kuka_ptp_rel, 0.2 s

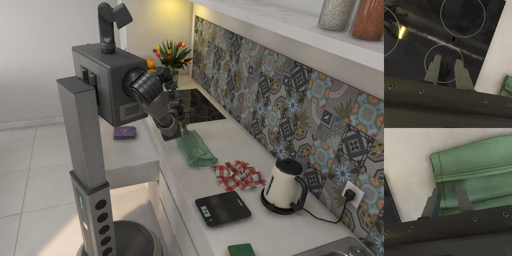R joints 31 -11 -54 67 26 -88 49, 553 24 384, 32 -13 -94, -37 -93 1, 30. L joints 30 -4 9 91 -2 -90 -19, 674 271 528, 52 -7 -85, -20 -98 -4, 28. Torso joints 944. Base. Camera -525 -1145 1323, 60 62 -50, 74 -67 6

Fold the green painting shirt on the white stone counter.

R: PTP_REL {A1 -0.62, A2 -0.30, A3 1.00, A4 -0.93, A5 -0.39, A6 1.39, A7 -0.23}
